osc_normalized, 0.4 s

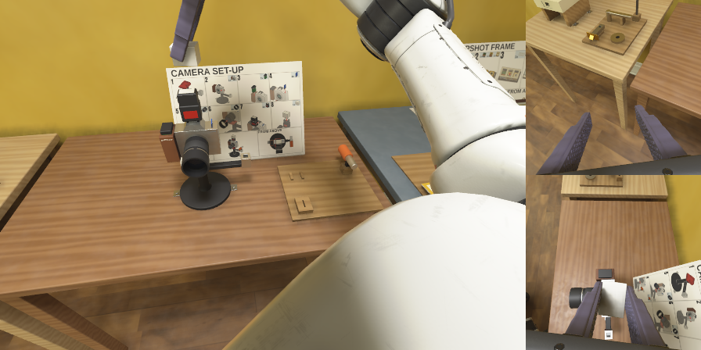R 611 -305 396, 32 33 -89, 70 -71 -1, 35. L 552 330 193, 67 1 -74, 0 -100 0, 69. Base. Head -44 44. Camera 129 -57 556, 52 -50 -69, -70 -72 0

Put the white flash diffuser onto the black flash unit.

[0.030, 0.071, -0.185, 0.005, 0.002, 0.246, 0.54, 0.000, 0.000, 0.000, 0.000, 0.000, 0.000, -0.07, 0.000, 0.000, 0.000, 0.000, 0.000]
